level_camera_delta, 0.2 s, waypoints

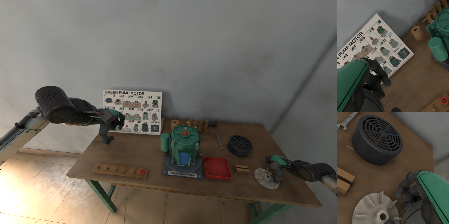R 490 594 317, 0 100 0, 22 0 98, 24, tips 16 20 106, 16 74 107, 6 44 74, -10 40 66, -22 39 60. L -189 330 315, 1 100 1, -26 1 -97, 23, tips 16 -20 107, 17 -73 108, 6 -43 74, -10 -40 66, -21 -39 59. Base. Camera 648, 0 59 81, 100 0 0

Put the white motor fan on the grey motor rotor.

R508539496500500500499t500500500i500500500m500500500r500500500l501500500 L500500500500500500501t500501500i500500500m500500500r500500500l500500499 B500500500
